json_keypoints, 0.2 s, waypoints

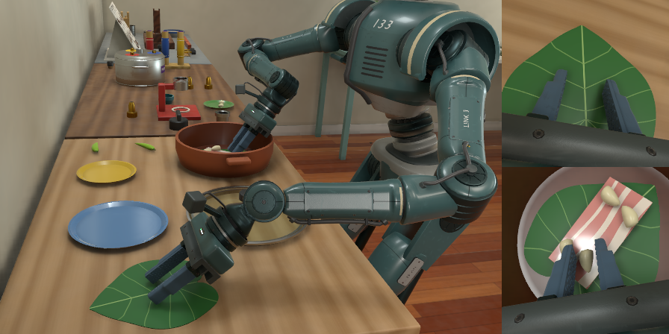R 399 -99 37, 60 8 -80, 12 -99 -1, 23. L 633 411 17, 79 3 -61, 4 -100 0, 42. Base. Camera 662 1028 466, -24 -89 -38, -97 24 5
{"right": {"points": [327.7, -109.0, 133.2, 396.5, -77.7, 37.6, 401.8, -120.5, 37.2]}, "left": {"points": [538.0, 407.0, 90.2, 633.8, 379.6, 16.5, 631.6, 441.7, 16.8]}, "base": [0.0, 0.0, 0.000]}

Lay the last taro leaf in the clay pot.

{"right": {"points": [330.8, -110.9, 142.8, 399.0, -80.3, 46.5, 404.3, -123.0, 46.3]}, "left": {"points": [538.7, 407.1, 86.1, 633.7, 384.1, 11.7, 631.8, 437.2, 11.8]}, "base": [0.0, 0.1, 0.000]}
